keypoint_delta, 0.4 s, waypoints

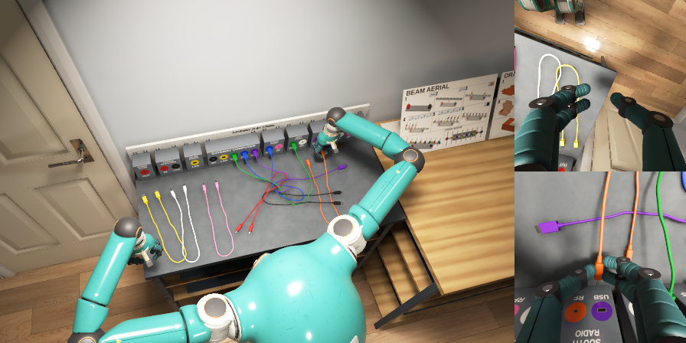R 298 1321 909, -5 100 1, -96 -4 -29, 7, tips 0 -14 145, 12 11 147, -12 9 146. L -335 1237 430, 0 100 1, -85 1 -53, 27, tips 0 23 146, 12 -21 147, -12 -21 147. Base. Camera 1384, 2 85 53, 100 -2 0

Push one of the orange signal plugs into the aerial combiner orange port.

R531459484496500502509501505t500514494i500489496m500491496 L500500500496500497504500502t500501500i500500500m500500500
